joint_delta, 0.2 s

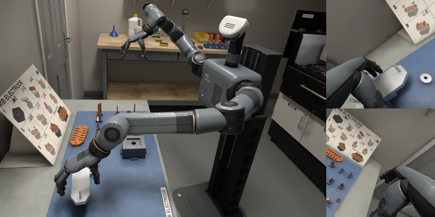R joints 75 105 -37 114 -87 92 -130, 453 -281 305, 0 0 -100, 95 -31 0, 96, tips 17 -13 122, 29 106 123, 6 107 125, -18 107 121. L joints 82 61 -83 67 86 -47 23, 771 334 76, 0 1 -100, -100 8 0, 83, tips 17 3 124, 28 -96 125, 6 -98 125, -17 -98 121. Torso joints 582. Base. Camera 769 945 650, -34 -82 -45, -94 34 9

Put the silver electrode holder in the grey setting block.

L500500500500500500500494t500497500i500505500m500505500r500505500 B500500500
